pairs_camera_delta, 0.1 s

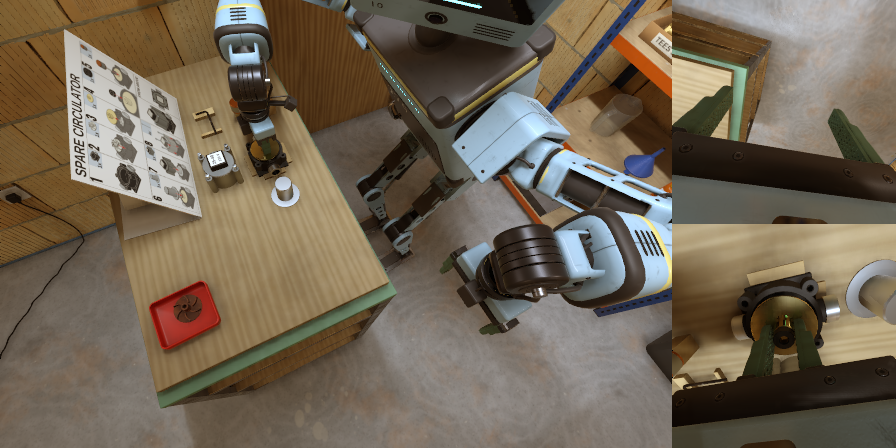R -189 -208 910, -3 41 91, 45 82 -36, 23. L 231 130 614, -3 42 91, 46 81 -36, 110. Base. Camera 838, 3 -41 -91

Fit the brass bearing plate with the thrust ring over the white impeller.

R: position x=+0 y=+2 z=+5 grip=-23 | L: position x=+0 y=+0 z=+0
